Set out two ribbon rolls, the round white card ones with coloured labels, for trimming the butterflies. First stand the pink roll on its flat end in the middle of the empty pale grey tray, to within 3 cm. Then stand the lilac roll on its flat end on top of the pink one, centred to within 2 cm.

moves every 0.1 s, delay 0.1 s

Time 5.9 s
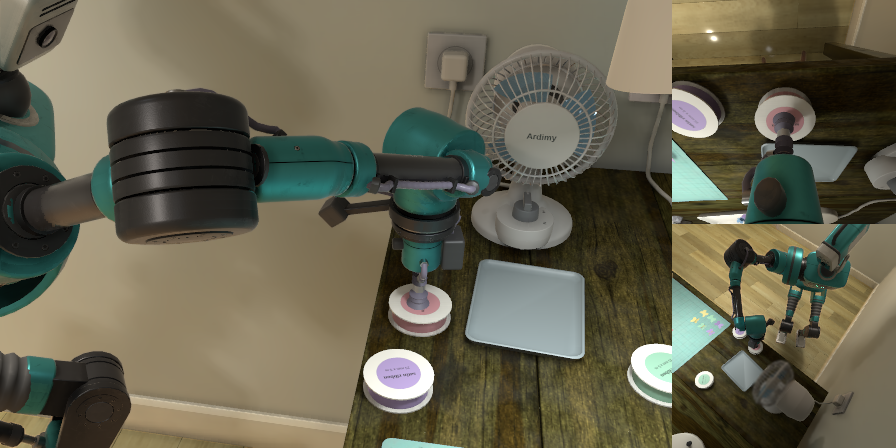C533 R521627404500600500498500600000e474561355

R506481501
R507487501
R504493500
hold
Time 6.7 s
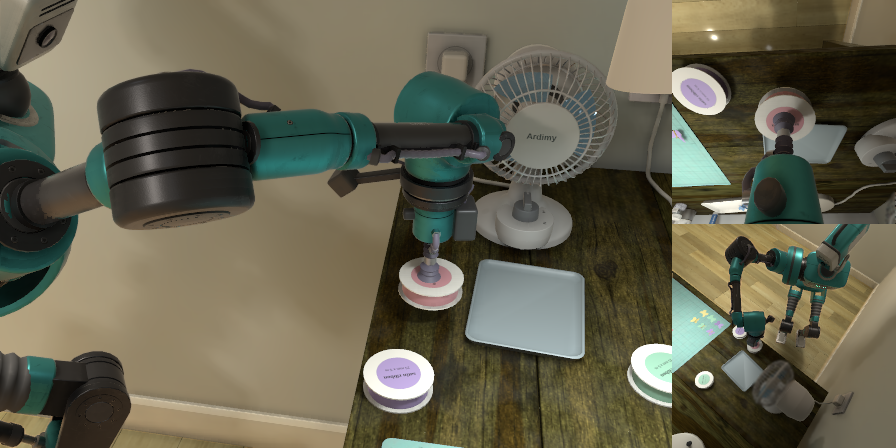C533 R523619404500600500498500600000e473559356

R529501502e515516514
R539500503e519520523
R545503504e521525530
R546507504e520529535
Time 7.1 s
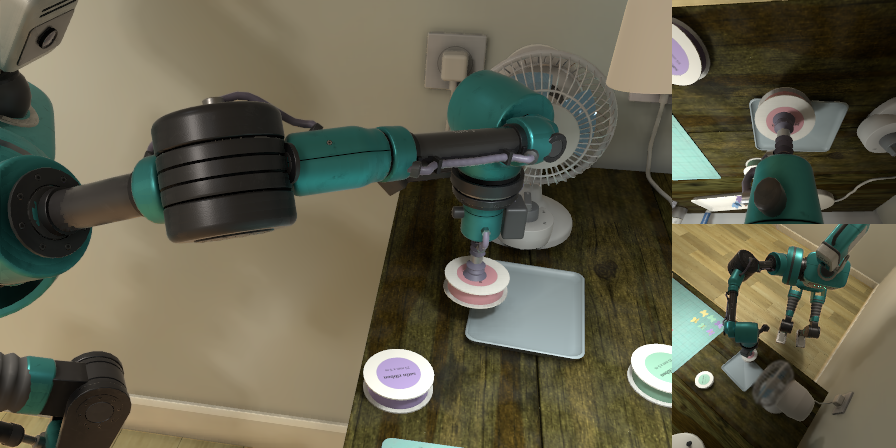C533 R540620405500600500498500600000e482569366

R533513503e516529527
R518519502
R508517500
R502511500e503513499
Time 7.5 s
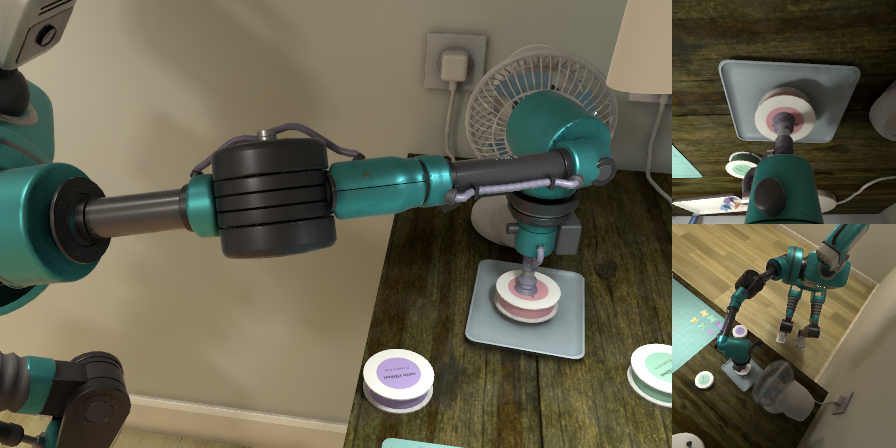C533 R550626406500600500498500600000e487578374

R500505499
hold
hold
R500501500500500500530
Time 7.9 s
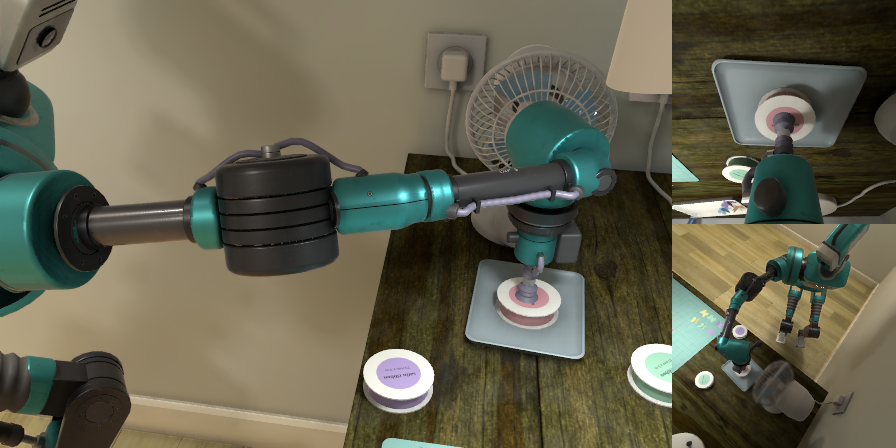C533 R550627406500600500498500600000e488581374

hold
hold
hold
R500501500
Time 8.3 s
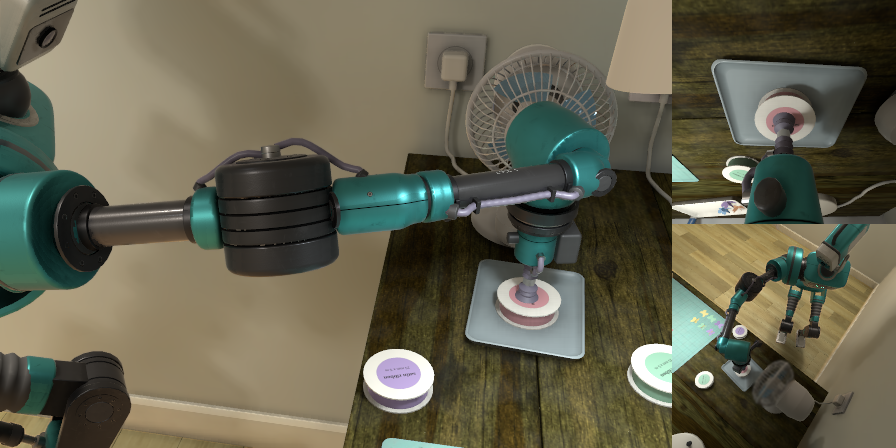C533 R550627406501600500498500600040e488581374

hold
R500500500
R500495500
R498490499
R490485493
R482484485
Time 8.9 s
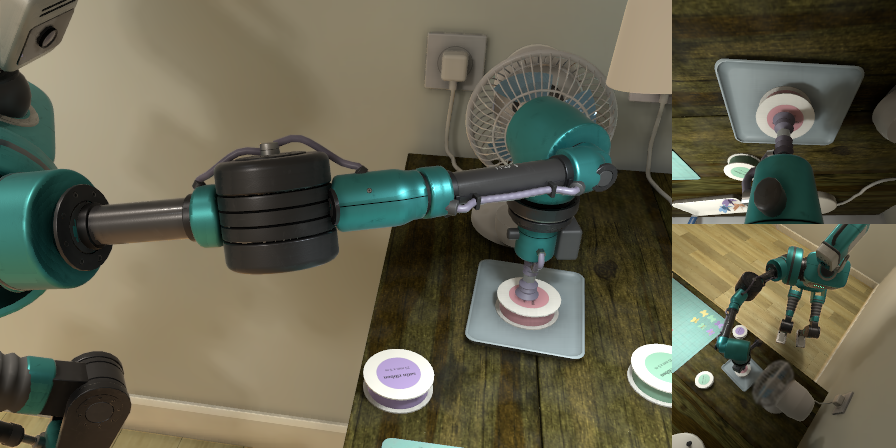C533 R550625406500600500498500600040e487580373

R472489477
R465495472500500501500
R462498469
R461500468
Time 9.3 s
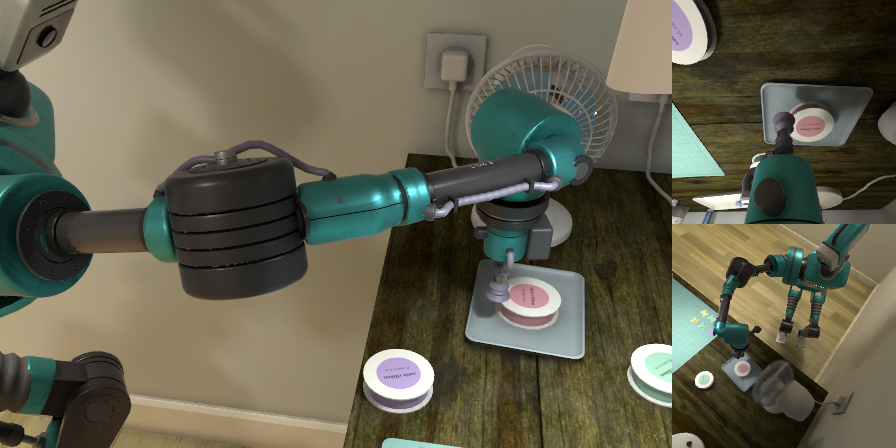C533 R538621397501600500498500600040e480574357

R462502469e473509456
R463503471
R469504475
R477505481
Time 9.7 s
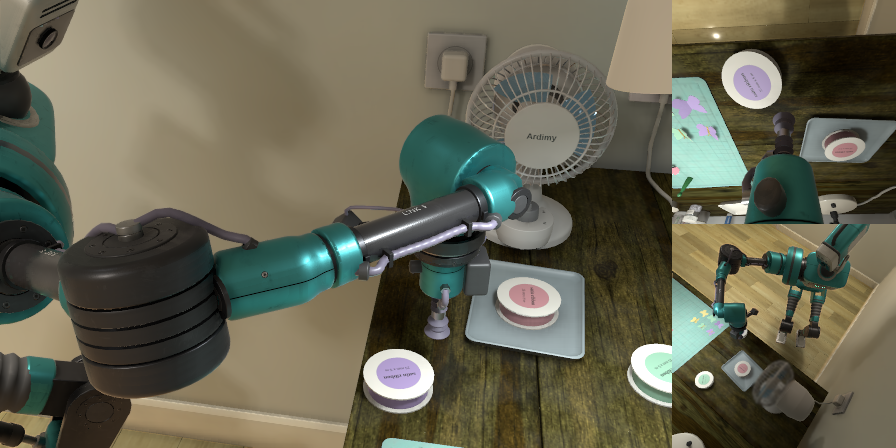C533 R521621383501600500498500600040e468577337

R486505488
R493503494
R497502498
hold
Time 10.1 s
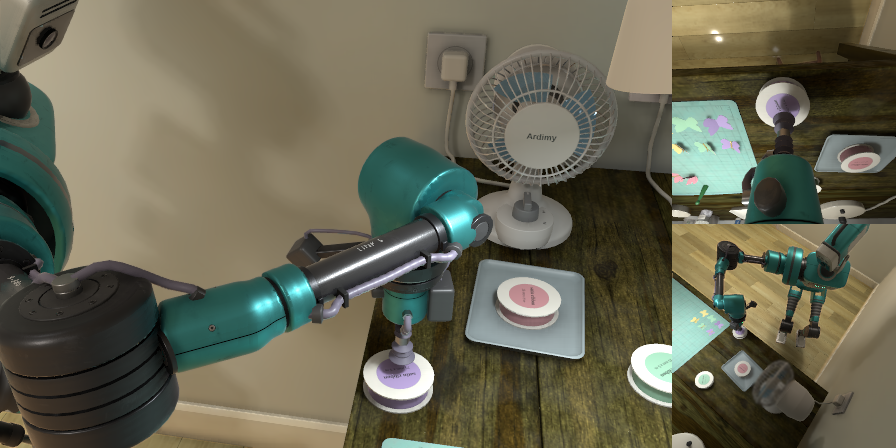C533 R514623378500600500498500600040e462580331

hold
hold
R497506499500500500460
R495513499
R496513499
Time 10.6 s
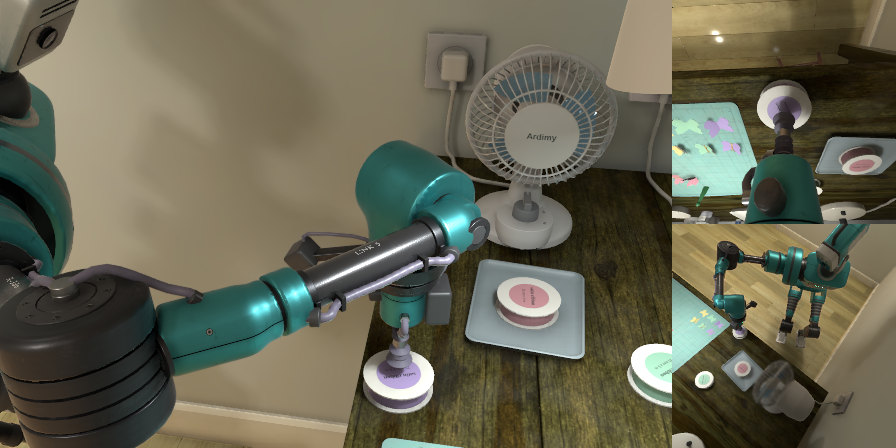C533 R513624377500600500498500600040e462580330

R498511500
hold
hold
R499499500
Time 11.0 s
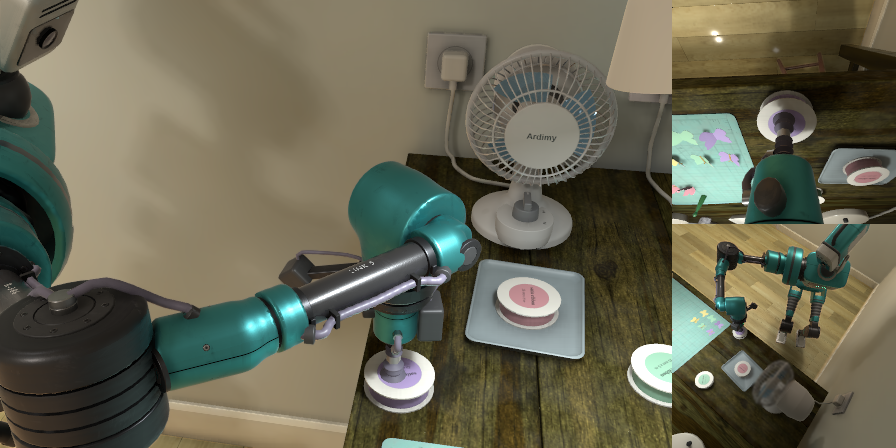C533 R512628377500600500498500600000e461582329

R500493500
R501481501
R502473502
R504476503
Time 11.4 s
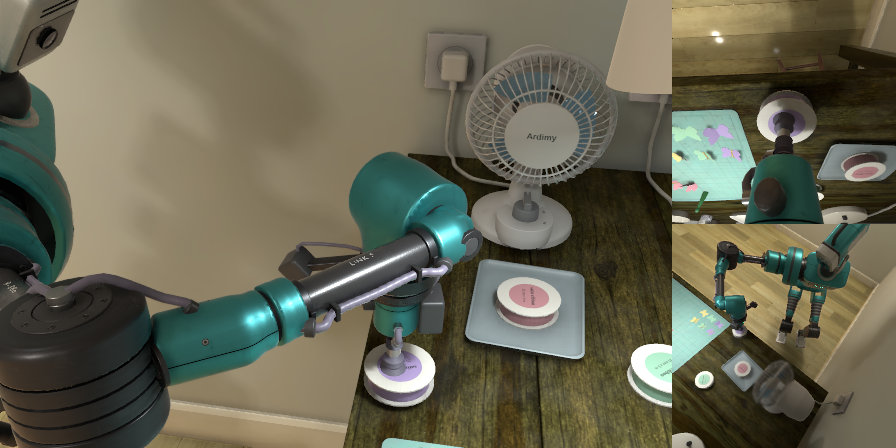C533 R513623378500600500498500600000e462579330

R506483504
R504491503
hold
hold
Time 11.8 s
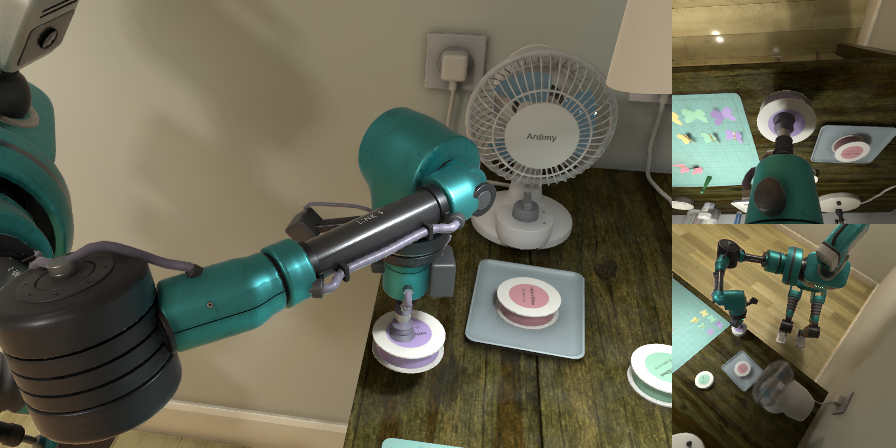C533 R514617379500600500498500600000e463577332

hold
R507500505
R515500511
R525500520
R534500526e526493533
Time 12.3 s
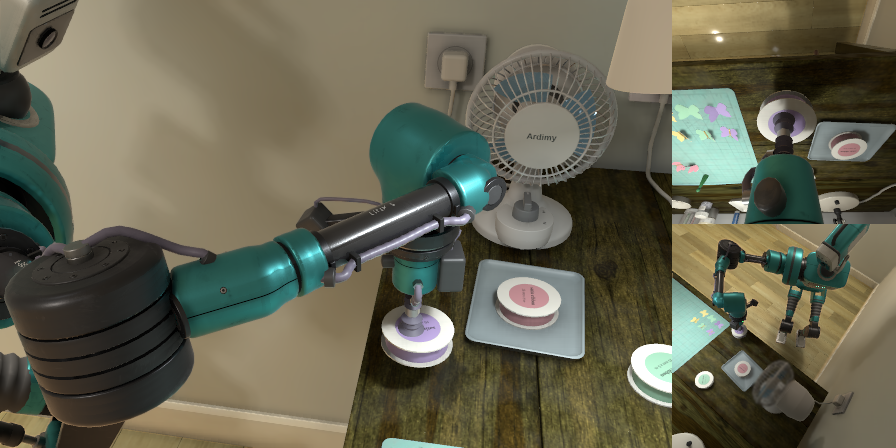C533 R518617381499600500498500600000e465575335

R540500531e529496541
R543500533
R544500534
R542502532
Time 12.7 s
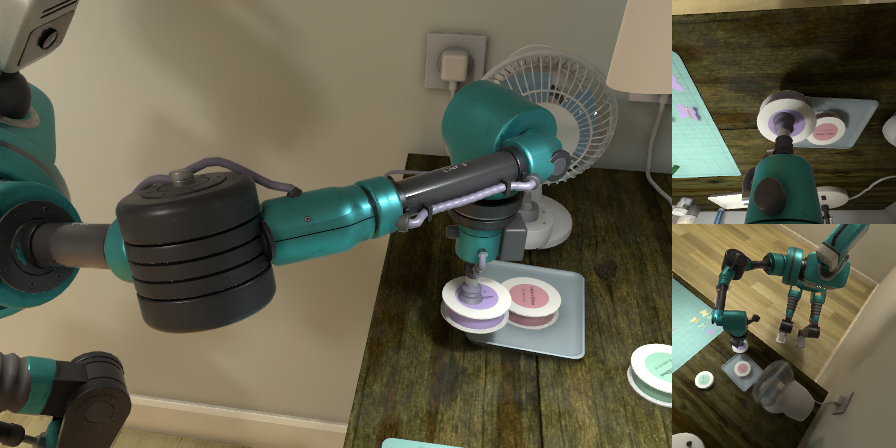C533 R534616394499600500498500600000e478573353

R532509525
R521515517
R511515508
R503511502
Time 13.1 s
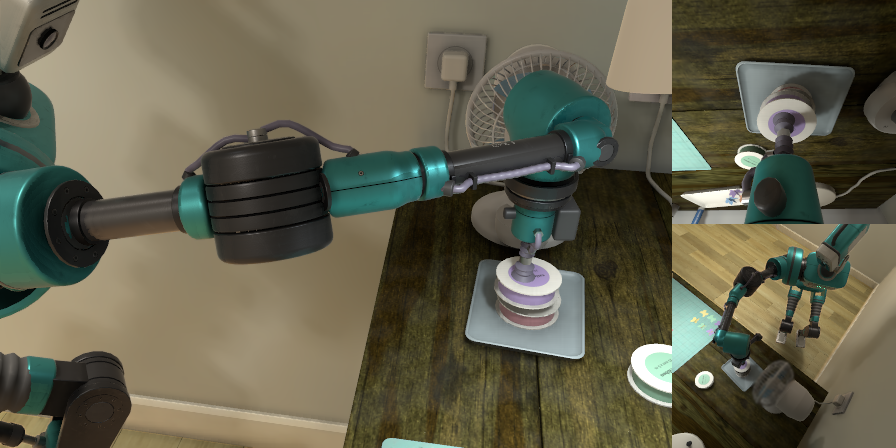C533 R549620405499600500498500600000e487577373

R500505500
hold
hold
R500501500500500500530
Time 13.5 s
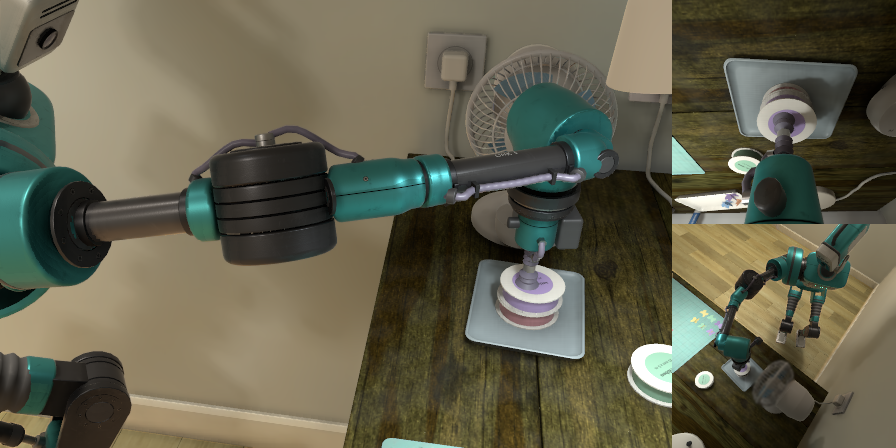C533 R550622406500600500498500600000e487578374

hold
hold
hold
hold
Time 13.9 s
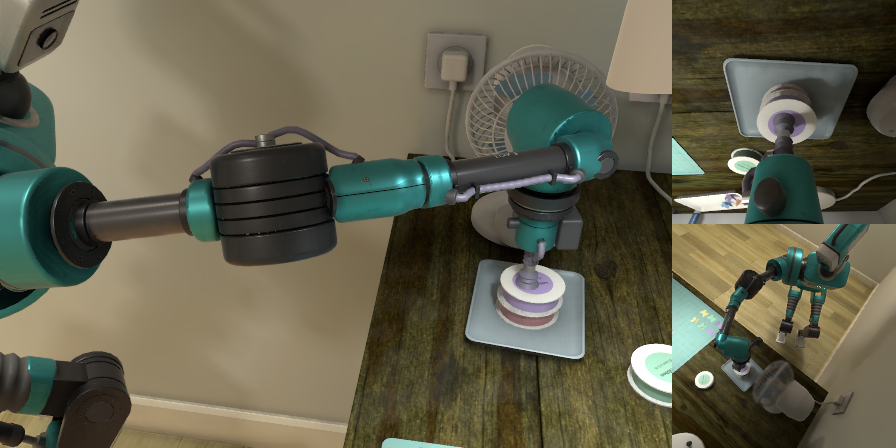C533 R550623406500600500498500600040e487578374

hold
R500498499
R500494499
R499487500
R496479501
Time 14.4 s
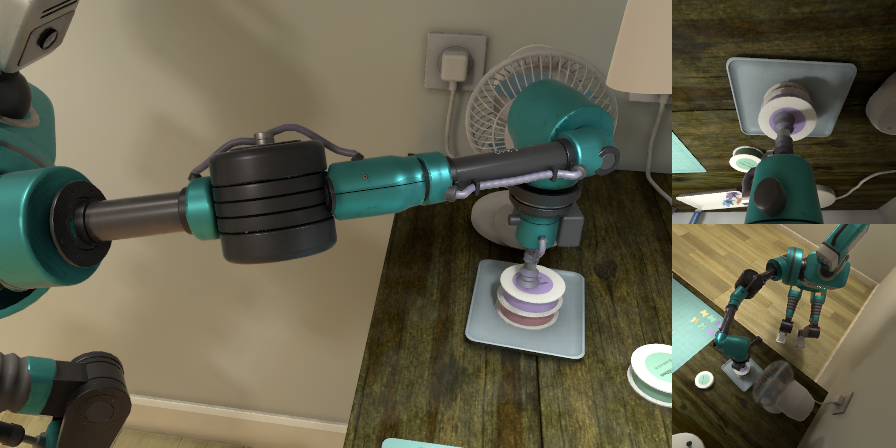C533 R549621405500600500498500600040e487578374

R488473500
R476470500
R469473500e487483473
R467480500
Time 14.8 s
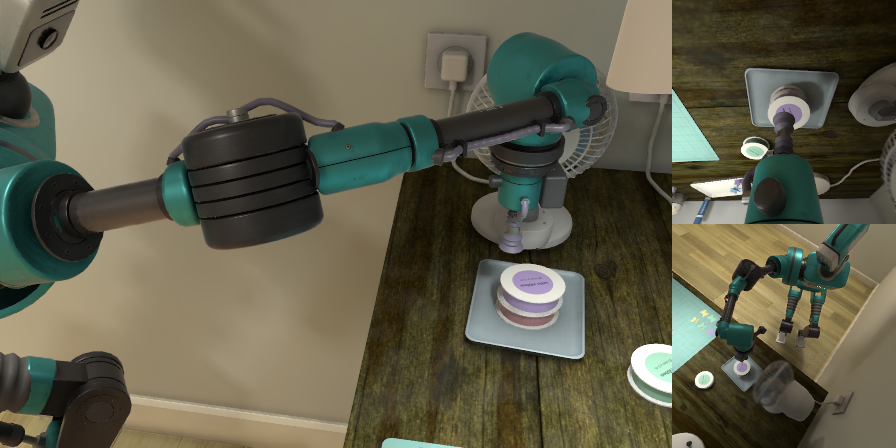C533 R542609406500600500498500600040e484571369

R472487499
R480492499
R489496500
R496498500
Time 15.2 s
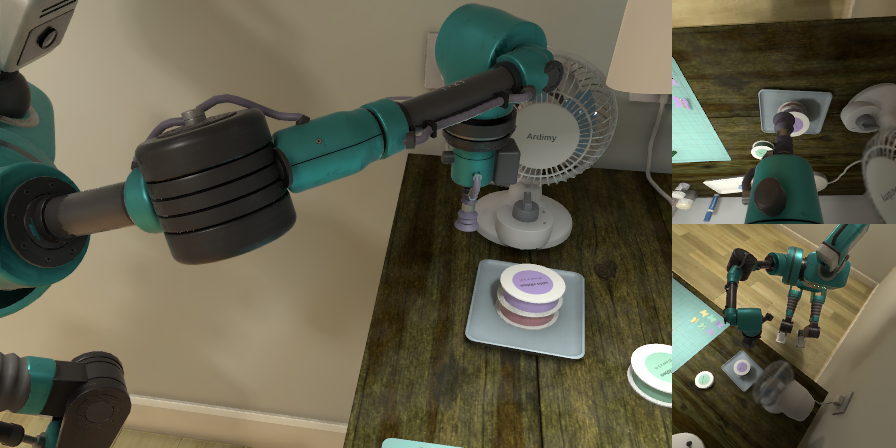C533 R531604405501600500498500600040e479566360

hold
hold
hold
hold
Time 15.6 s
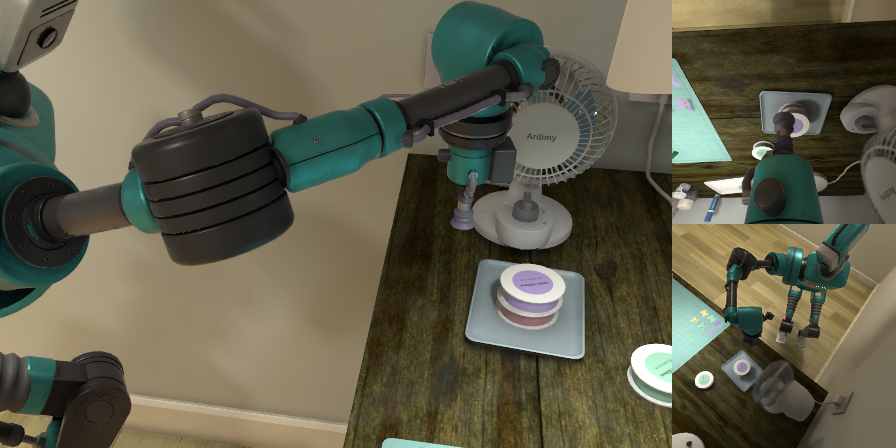C533 R531603405500600500498500600040e479566359

hold
hold
hold
hold
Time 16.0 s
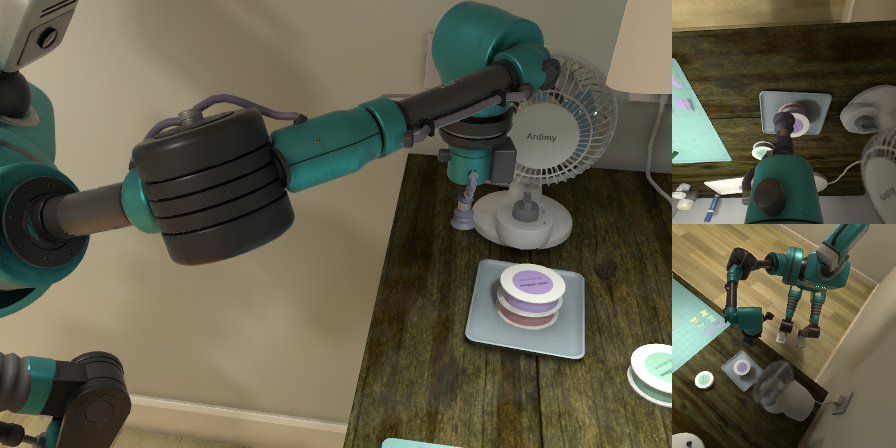C533 R531603405500600500498500600040e479566359

hold
hold
hold
hold
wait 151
done
